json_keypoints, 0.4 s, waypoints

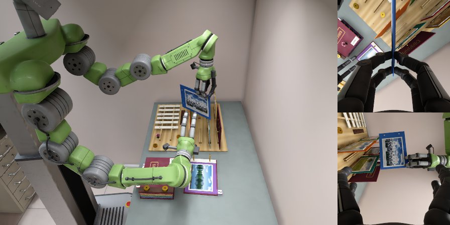R 556 -58 248, 31 95 0, 0 0 100, 126, tips 18 -88 137, 18 88 138, -18 88 138, -18 -88 137. L 646 112 315, -1 -2 -100, 79 61 -2, 0, tips 18 5 146, 18 -7 146, -18 -6 146, -18 6 146. Base. Camera 465 -847 904, 0 82 -57, 100 -5 -7
{"right": {"points": [518.5, -172.4, 247.6, 555.7, -58.0, 175.0, 555.8, -58.6, 321.1], "thumb": [18.3, -87.8, 137.4], "index": [18.4, 87.9, 137.9], "middle": [-18.4, 88.3, 138.1], "ring": [-18.4, -88.1, 137.4]}, "left": {"points": [648.1, 114.3, 434.6, 654.4, 118.1, 314.4, 638.5, 106.0, 314.9], "thumb": [18.4, 5.0, 146.5], "index": [18.4, -7.5, 146.1], "middle": [-18.4, -6.3, 145.7], "ring": [-18.4, 6.0, 145.7]}, "base": [0.0, 0.0, 0.000]}

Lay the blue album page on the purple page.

{"right": {"points": [518.7, -172.1, 247.6, 555.7, -57.8, 174.8, 556.2, -58.2, 320.8], "thumb": [18.3, -88.6, 137.8], "index": [18.4, 88.5, 137.4], "middle": [-18.4, 88.5, 137.5], "ring": [-18.4, -88.1, 137.3]}, "left": {"points": [648.3, -14.2, 434.3, 650.8, -8.8, 314.0, 642.6, -27.0, 314.7], "thumb": [18.4, -8.9, 139.0], "index": [18.4, 12.1, 135.4], "middle": [-18.4, 10.5, 136.9], "ring": [-18.4, -11.0, 137.2]}}
